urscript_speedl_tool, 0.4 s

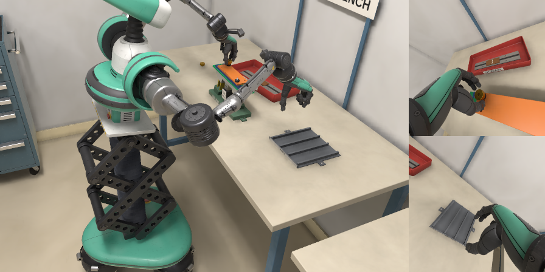R 327 676 1138, 1 100 0, 91 -1 40, 65, tips 15 6 125, 24 86 126, 6 87 125, -10 40 66, -21 39 59. L 128 708 1571, 1 100 0, -50 0 -86, 34, tips 15 -22 124, 24 -71 126, 6 -71 125, -10 -40 66, -21 -39 59. Base. Camera 1750, 1 58 81, 100 -2 0

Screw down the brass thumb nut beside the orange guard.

speedl(in_tool([0.000, 0.000, 0.000, 0.00, 0.00, 0.00]), a=5) # right
rq_move(81) # right
set_thumb([0.000, 0.000, 0.000]) # right
set_index([0.000, 0.000, 0.000]) # right
set_middle([0.000, 0.000, 0.000]) # right
set_ring([0.000, 0.000, 0.000]) # right
set_little([0.000, 0.000, 0.000]) # right
speedl(in_tool([0.001, 0.001, -0.001, -0.01, 0.00, -1.64]), a=5) # left
rq_move(165) # left
set_thumb([0.000, 0.000, 0.000]) # left
set_index([0.000, 0.000, 0.000]) # left
set_middle([0.000, 0.000, 0.000]) # left
set_ring([0.000, 0.000, 0.000]) # left
set_little([0.000, 0.000, 0.000]) # left
set_base([0.000, 0.000, 0.000])
